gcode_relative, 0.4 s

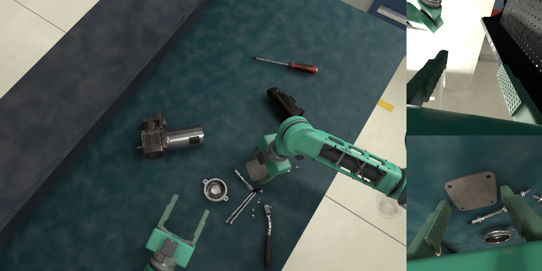R 415 -103 11, 19 28 -94, -83 56 0, 78. L 485 129 182, 18 -96 20, 98 20 5, 78. Base. Camera 354 202 1033, 24 -27 -93, -79 -61 -3

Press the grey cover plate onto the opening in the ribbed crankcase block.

T1 G91 G1 X-0.1 Y0.1 Z-0.5 A0.0 B0.0 C0.0 S53.9
